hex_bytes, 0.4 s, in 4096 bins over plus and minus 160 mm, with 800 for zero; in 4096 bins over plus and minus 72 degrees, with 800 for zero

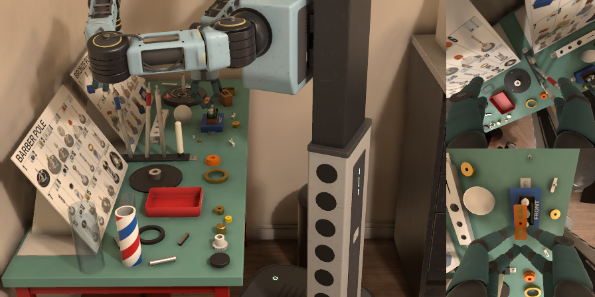R -93 806 1843, -1 100 0, 100 1 -6, 16, tips 19 -16 131, 19 16 131, -19 7 130, -19 -7 131. L -320 624 1622, 0 100 0, 54 0 84, 112, tips 19 66 131, 19 -66 131, -19 -66 131, -19 66 131. Base. Camera 906, -2 47 88, 100 5 0

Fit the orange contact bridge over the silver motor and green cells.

822823805800800800FE2800800800800800800800800800800800800800800800800800800000800800800800800800800800800800800800800800800
